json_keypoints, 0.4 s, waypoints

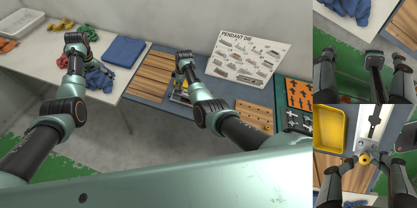R 617 -209 117, 0 0 -100, -98 20 0, 30, tips 0 -24 146, 12 23 147, -12 23 147. L 657 238 219, 0 0 -100, 0 -100 0, 126, tips 0 75 145, 12 -74 147, -12 -74 147. Base. Camera 122 -9 807, 50 -7 -87, -14 -99 0
{"right": {"points": [617.0, -209.1, 236.7, 641.4, -214.0, 116.7, 592.6, -204.2, 116.7], "thumb": [0.0, -23.9, 145.6], "index": [11.5, 23.0, 146.9], "middle": [-11.5, 22.9, 147.0]}, "left": {"points": [657.5, 238.0, 338.7, 657.2, 165.0, 218.7, 657.2, 311.1, 218.7], "thumb": [0.0, 75.1, 145.5], "index": [11.5, -74.1, 146.5], "middle": [-11.5, -74.1, 146.5]}, "base": [0.0, 0.0, 0.000]}

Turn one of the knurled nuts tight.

{"right": {"points": [617.4, -209.2, 236.4, 636.4, -213.4, 116.4, 597.9, -204.9, 116.5], "thumb": [0.0, -18.9, 145.6], "index": [11.5, 17.0, 146.9], "middle": [-11.5, 17.0, 147.0]}, "left": {"points": [658.0, 238.0, 338.4, 657.6, 165.1, 218.4, 657.6, 311.2, 218.5]}}
